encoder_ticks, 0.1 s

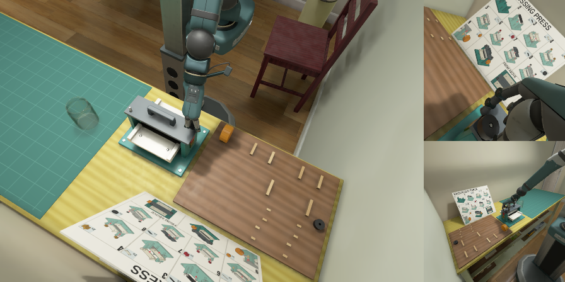R joints 75 13 128 3 0, 200 -459 152, 0 0 -100, 26 -97 0, 9, tips -4 31 125, 33 64 125, 7 45 70. Torso joints 694. Base. Camera 380 -801 790, -14 44 -89, 88 46 9
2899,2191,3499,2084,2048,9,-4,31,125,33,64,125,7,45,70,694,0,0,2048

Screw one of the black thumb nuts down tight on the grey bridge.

2899,2191,3499,2084,2049,0,10,45,124,25,50,121,7,45,69,694,0,0,2048
